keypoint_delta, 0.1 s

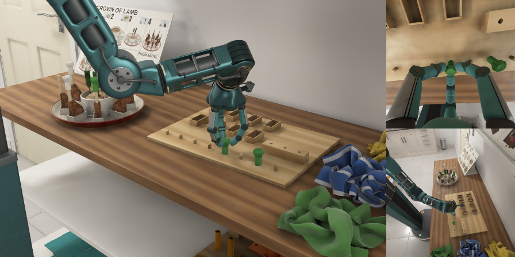R 78 501 1079, 0 100 0, 25 0 -97, 21, tips 0 -19 153, 17 10 153, -15 9 153. Base. Camera 1415, 0 40 92, 100 1 0

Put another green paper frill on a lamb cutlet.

R500500500504500485496500516t500509495i488493493m511493493 B500500500
